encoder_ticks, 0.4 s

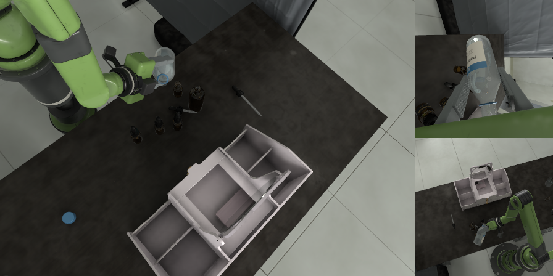R joints -10 44 139 -63 -65 100, 246 241 145, -5 82 -57, -11 56 82, 56. Camera 573 -14 766, -18 31 -93, 69 72 11
1930,2546,3632,1330,1304,3183,56

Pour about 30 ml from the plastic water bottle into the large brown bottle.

1800,2640,3508,1487,1227,3379,48
